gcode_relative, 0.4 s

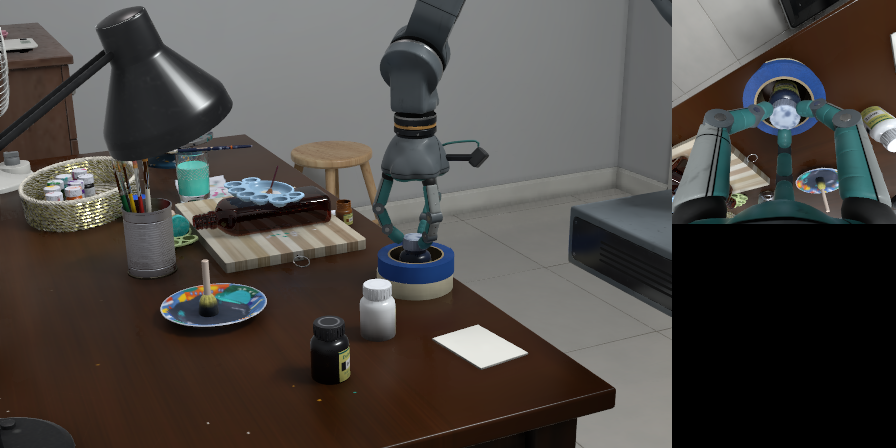R 359 329 81, 0 0 -100, -54 84 0, 31, tips 0 -23 146, 21 12 146, -20 12 146. Camera -804 921 544, 88 -35 -32, -38 -92 -3

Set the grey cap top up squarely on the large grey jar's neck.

G91 G1 X0.0 Y0.0 Z0.0 A0.0 B0.0 C0.0 S29.7
M100 (thumb) 0.0 -8.4 2.7
M100 (index) 11.7 6.7 4.8
M100 (middle) -10.3 4.8 3.8
